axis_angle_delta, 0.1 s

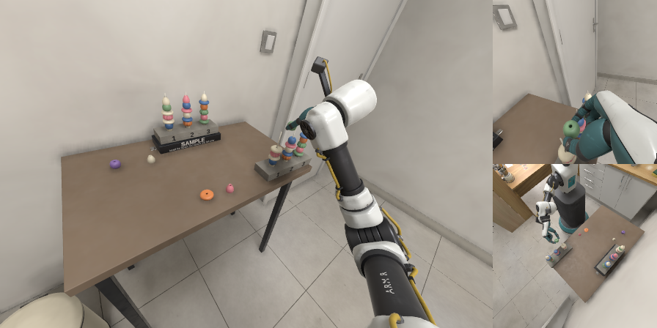R 558 -481 210, 66 18 -73, 26 -96 0, 14, tips 15 27 124, 15 68 125, 6 45 63, -10 42 56, -22 42 51. Base. Head -32 24. Camera 204 -55 431, 64 -48 -60, -51 -85 14

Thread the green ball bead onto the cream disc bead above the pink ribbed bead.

position: 1.8 1.3 -0.5; rotation: -0.55 0.80 -0.26 0.2; gripper: 0.0; thumb: 0.0 1.2 -0.3; index: 0.2 -1.1 -0.2; middle: 0.0 -0.1 0.1; ring: 0.0 0.0 0.0; little: 0.0 0.0 0.0
base: 0.0 0.0 0.0
head: -0.1 0.1
